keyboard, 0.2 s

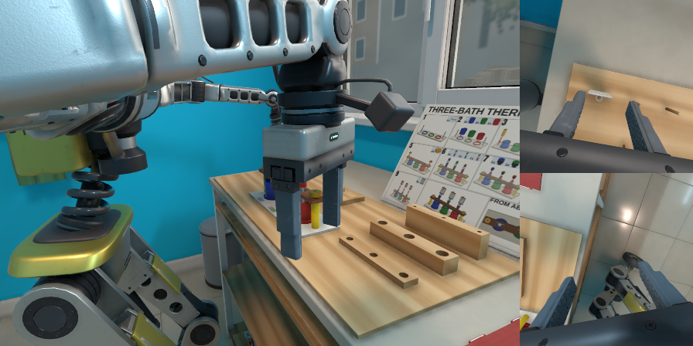R 52 153 308, 0 100 0, -64 0 -77, 80. L 111 221 1170, 31 94 12, 36 0 -93, 52. Base. Camera 325, -1 26 96, 100 5 0

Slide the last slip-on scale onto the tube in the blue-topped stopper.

L> d1 f11 w9
